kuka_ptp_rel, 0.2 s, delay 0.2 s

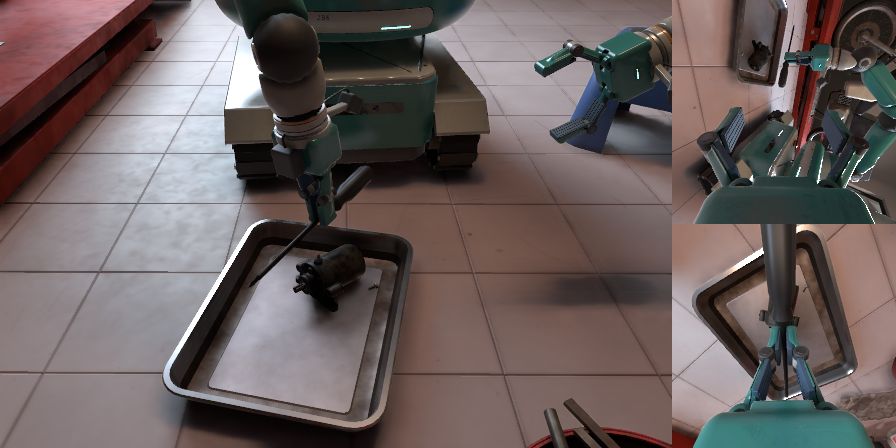R joints -1 78 65 -16 43 56, 579 -90 151, -8 16 -98, 67 74 7, 6. L joints 30 64 75 43 70 128, 537 215 275, 8 -90 -42, 4 -42 91, 96. Torso joints 18. Camera 1184 -122 566, -81 7 -58, 9 100 0

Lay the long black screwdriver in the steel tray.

R: PTP_REL {A1 2.16, A2 0.65, A3 -0.72, A4 -4.65, A5 -1.02, A6 -6.69}
R: GRIP(0.4)
